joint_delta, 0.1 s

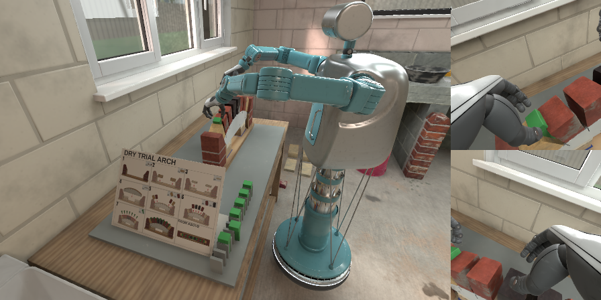R joints 103 56 -87 111 69 -64 80, 539 -192 377, 7 40 -91, 98 -20 -1, 39, tips 15 20 125, 21 74 125, 4 74 125. L joints 108 23 -111 88 77 -37 73, 576 -3 304, -7 -39 -92, -98 19 -1, 41, tips 15 -19 124, 21 -75 125, 4 -75 125. Torso joints 365. Base. Camera 370 1003 709, 14 -85 -50, -99 -15 -2

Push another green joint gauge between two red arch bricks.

R501501500500501499500501t500500500i500500500m500500500 L544518532494582455432508t500504500i500496500m500497500 B500500500
